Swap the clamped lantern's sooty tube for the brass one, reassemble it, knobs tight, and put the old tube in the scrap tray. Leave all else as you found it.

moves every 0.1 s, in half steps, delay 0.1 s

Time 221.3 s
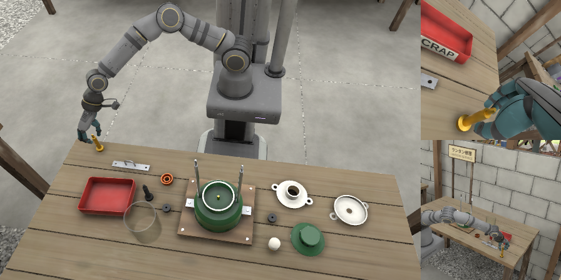C553 R390703399500600500439500421026t513520605i517559606m503558606e463624460

hold
hold
Rt500504500i500496500m500496500
Rt500506500i500494500m500494500
Ri500494500m500494500
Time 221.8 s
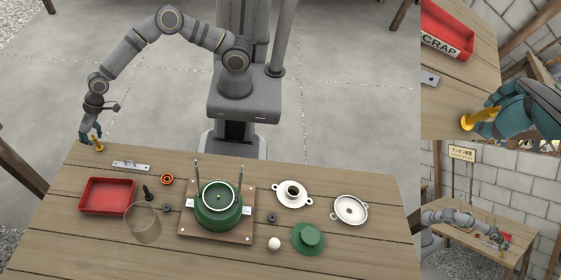C553 R390704399500600500439500421020t513523605i517556606m503555606e463625460

Rt500505500i500493500m500494500
Rt500505500i500494500m500495500
Rt500501499i500497499m500498499
Rt500505498i500496498m501498499
Rt501508497i500494497m501498498
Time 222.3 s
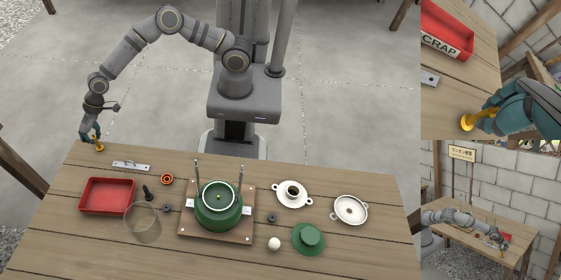C553 R390704399500600500439500421011t513527604i518551606m503549605e463625460

hold
Rt501508498
Rm500499500
hold
Rt501505499i499495499
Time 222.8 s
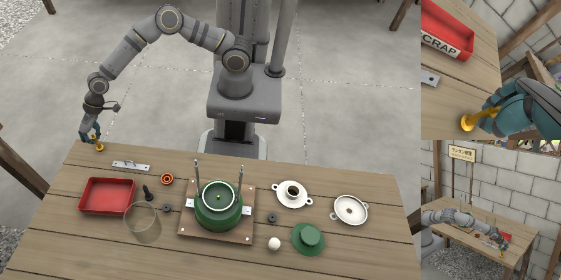C553 R390704399500600500439500421008t513528604i518550605m504548605e463625460

hold
hold
R502482500
R503464495
R512444484
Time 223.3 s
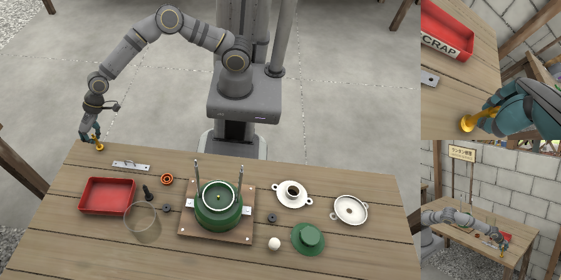C553 R390702399500600500439500421009t513528604i517550606m504548605e464624460

R521432468500498500500
R536422446500494500500t501507498i500495498
R550416429500490500500t501508498i500494498
R558412420500490500500t502509497
R566412419500490500500
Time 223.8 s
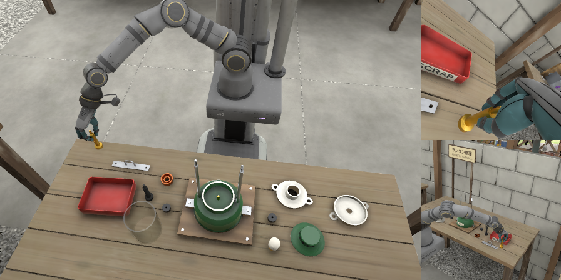C553 R397686388500600500443500418008t513528604i518550605m504548605e469615456

R570412418500490500500
R574414417500488500500i500493498m500498499
R576416419500488500500
R580420420500488500500
R583420424500488500500
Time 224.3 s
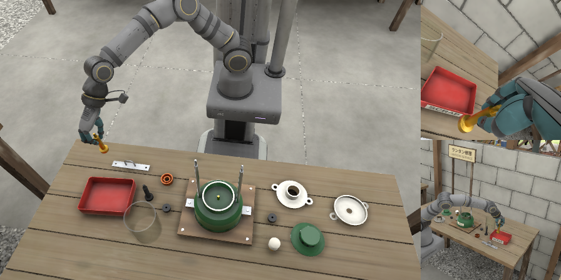C553 R413668371499600500449500414008t513529604i518551606m504548604e478606449

R588422427500488498500
R590422429500488498500e534478482
R593424433500488500500
R595426436500488500500
R599428438500486500500
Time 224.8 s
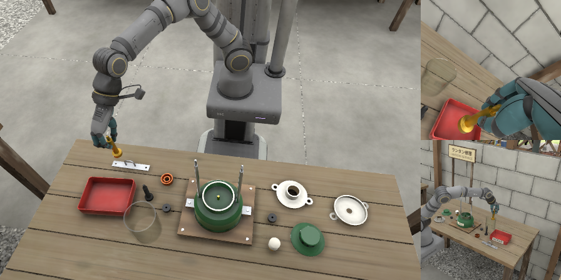C553 R432652356500600500457500410008t513529604i518551606m504548604e486601445

R604430441500486500500
R607432445500486500500
R607432448500488500500
R612436452500486498500
R615440457500486498500
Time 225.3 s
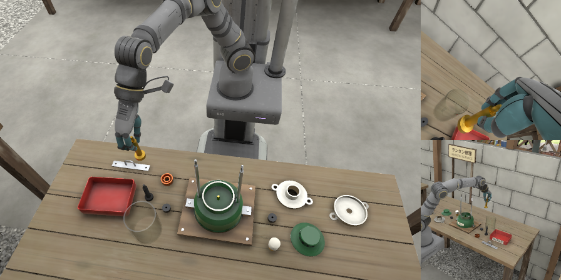C553 R455637345500600500466500406008t513529604i519551606m504548604e494598441

R619444461500486500500t501507498i499492497
R622450466500486500500
R625456470500486500500
R628472476500484500500
R627488482500484500500e531490501
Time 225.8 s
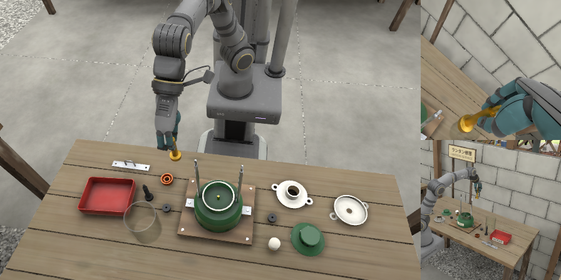C553 R481628338499600500477500403008t513529604i518550605m504548604e502595438

R614512488500486500500e528490508
R594536493500490498500
R568568495500492498500
R546592499
R524606500
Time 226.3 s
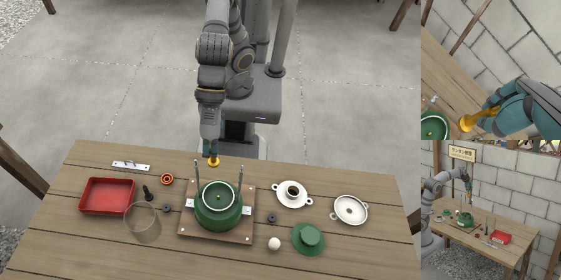C553 R499635336500600500484500401008t513529604i518550605m504547604e507593440

R510610500500498500500
R502612500
R500612500
R500610500
R498606500
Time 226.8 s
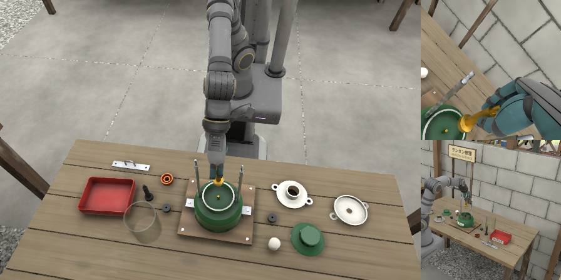C553 R502661336499600500485500401008t513529604i518550605m504547604e506594438

R498590500
R500570500
R500540500
R500518500
hold
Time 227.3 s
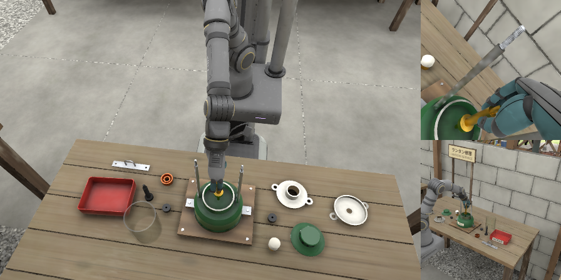C553 R502674336500600500485500401008t513529604i518550605m504547604e504596434

hold
hold
R500504500496500501500
R500508500494500501500
R500516500494500501500
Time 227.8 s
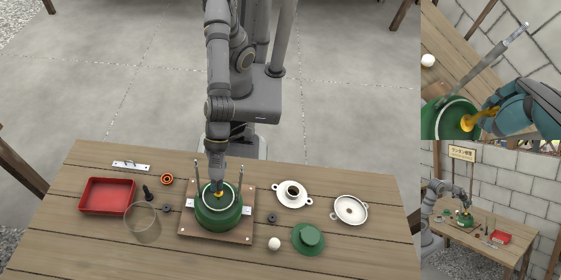C553 R502675336499600499485498401008t513529604i518550605m504547604e504596434

R500520500
R500526500498500500500
R500528500t503507498
R498528500
R500526500
